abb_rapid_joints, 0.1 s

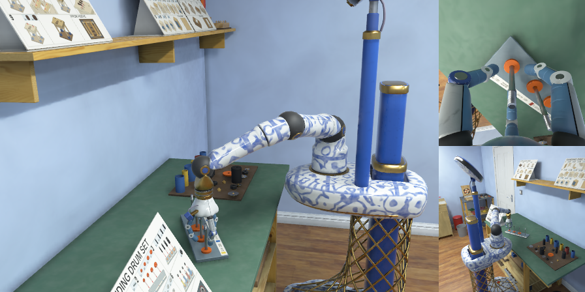R joints -71 72 -47 59 49 67 76, 447 471 68, 0 -1 -100, 68 -73 1, 49, tips 0 -33 146, 28 16 146, -28 16 146. Torso joints 532. Base. Camera 43 1728 772, 26 -93 -28, -97 -26 -3
MoveAbsJ [-71.4,71.7,-47.0,59.0,48.7,66.9,75.6], vmax, fine, tool0;
g_MoveTo 49.1;
Set_thumb [0.0,-33.0,146.1];
Set_index [28.0,16.0,146.2];
Set_middle [-28.0,16.2,146.4];
Set_torso [531.8];
Set_base [0.0,0.0,0.0];

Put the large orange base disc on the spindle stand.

MoveAbsJ [-71.7,68.7,-47.8,59.1,47.1,69.6,76.1], vmax, fine, tool0;
g_MoveTo 73.4;
Set_thumb [0.0,-46.0,146.1];
Set_index [40.0,23.1,146.2];
Set_middle [-40.0,23.2,146.4];
